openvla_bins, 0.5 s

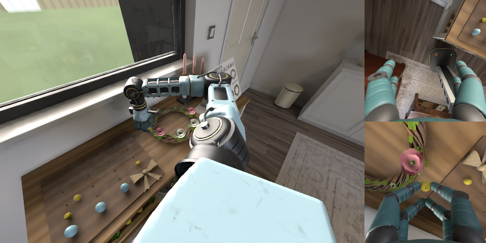R -179 32 625, 0 71 71, -15 70 -70, 15, tips 19 -15 130, 19 17 131, -19 6 130, -19 -5 131. L -390 386 37, 0 70 71, 39 -65 65, 112, tips 19 66 131, 19 -66 131, -19 -66 131, -19 66 131. Base. Head -67 45. Camera 581, 0 -70 -71

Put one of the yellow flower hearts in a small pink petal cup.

135 120 136 127 128 129 1 128 128 128 128 128 128 128 128 128 128 128 128 128 128 128 128 128 128 255 128 128 128 128 128 128 128 128 128 128 128 128 128 128 128 128 128
